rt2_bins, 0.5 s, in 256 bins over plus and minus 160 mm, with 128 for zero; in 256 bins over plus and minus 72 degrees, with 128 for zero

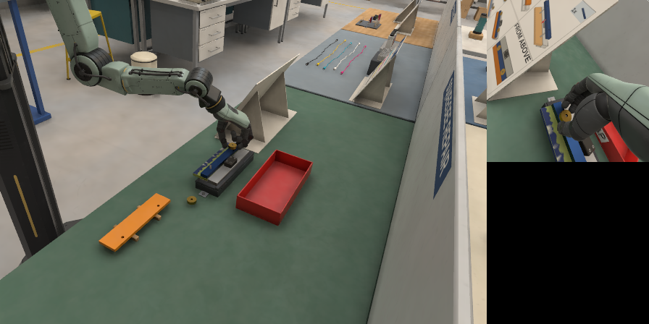R 554 -265 75, 0 1 -100, 98 -20 0, 30, tips 20 32 149, 31 81 150, 8 81 150, -13 48 79. Base. Camera 118 -1179 712, 38 72 -57, 91 -41 10

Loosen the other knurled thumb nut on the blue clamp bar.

0 128 128 128 128 128 74 188 128 128 128 128 128 128 128 128 128 128 128 128 128 128 128
